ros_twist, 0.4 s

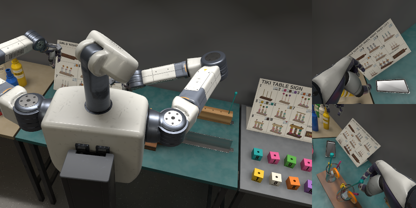R 474 -11 276, -1 11 -99, 96 29 2, 3, tips 15 32 124, 16 56 126, 7 44 65, -10 42 58, -22 41 52. L 622 361 313, 0 0 -100, -99 17 0, 27, tips 15 -18 124, 15 -76 126, 7 -44 74, -10 -40 66, -21 -39 59. Base. Camera -561 -174 1281, 71 1 -71, 8 -99 7

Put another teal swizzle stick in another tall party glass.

right_twist: {linear: {x: 0.001, y: -0.001, z: -0.051}, angular: {x: 0.00, y: 0.00, z: 0.00}}
right_gripper: {position: 0.000}
right_thumb: {thumb_x: 0.000, thumb_y: 0.000, thumb_z: 0.000}
right_index: {index_x: 0.000, index_y: 0.000, index_z: 0.000}
right_middle: {middle_x: 0.000, middle_y: 0.000, middle_z: 0.000}
right_ring: {ring_x: 0.000, ring_y: 0.000, ring_z: 0.000}
right_little: {little_x: 0.000, little_y: 0.000, little_z: 0.000}
left_twist: {linear: {x: 0.000, y: 0.000, z: 0.000}, angular: {x: 0.00, y: 0.00, z: 0.00}}
left_gripper: {position: 0.027}
left_thumb: {thumb_x: 0.000, thumb_y: 0.000, thumb_z: 0.000}
left_index: {index_x: 0.000, index_y: 0.000, index_z: 0.000}
left_middle: {middle_x: 0.000, middle_y: 0.000, middle_z: 0.000}
left_ring: {ring_x: 0.000, ring_y: 0.000, ring_z: 0.000}
left_little: {little_x: 0.000, little_y: 0.000, little_z: 0.000}
cmd_vel: {linear: {x: 0.000, y: 0.000}, angular: {z: 0.000}}
